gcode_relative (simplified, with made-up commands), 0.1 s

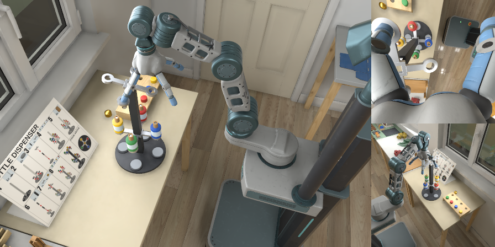R 548 53 444, -8 -2 -100, -81 58 6, 160, tips 0 -110 146, 120 0 140, 0 121 140, -121 0 141. Base. Camera 219 819 1281, 16 -60 -78, -96 -29 2

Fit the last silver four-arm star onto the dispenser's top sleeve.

G91 G1 X0.8 Y-3.6 Z-2.0 A0.0 B-0.7 C0.5 S160.4
M100 (thumb) 0.0 -1.2 -0.2
